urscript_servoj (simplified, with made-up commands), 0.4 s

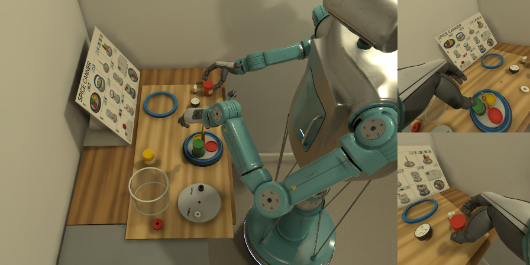R joints -24 34 2 113 -8 -39 108, 403 -387 71, 62 35 -70, 49 -87 -1, 60, tips 15 9 124, 24 84 125, 6 84 125. L joints 51 15 -62 102 30 -73 60, 467 -53 200, -7 -32 -95, -96 27 -2, 52, tips 15 -13 125, 21 -80 125, 4 -80 125. Torso joints 437. Base. Camera 478 749 1180, -1 -62 -79, -100 3 -1
right: servoj([-0.4160, 0.5866, 0.0338, 1.9790, -0.1347, -0.6832, 1.8910])
right: rq_move(95)
right: set_thumb([0.015, 0.009, 0.124])
right: set_index([0.024, 0.084, 0.125])
right: set_middle([0.006, 0.084, 0.125])
left: servoj([0.8937, 0.2632, -1.0738, 1.7795, 0.5304, -1.2756, 1.0414])
left: rq_move(117)
left: set_thumb([0.015, -0.013, 0.125])
left: set_index([0.021, -0.080, 0.125])
left: set_middle([0.004, -0.080, 0.125])
set_torso([0.437])
set_base([0.000, 0.000, 0.0000])

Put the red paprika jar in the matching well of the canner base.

right: servoj([-0.3822, 0.5509, 0.0121, 1.9261, -0.1699, -0.6593, 1.8810])
right: rq_move(96)
right: set_middle([0.006, 0.085, 0.125])
left: set_index([0.021, -0.081, 0.125])
left: set_middle([0.004, -0.081, 0.125])
set_base([0.000, 0.000, -0.0001])
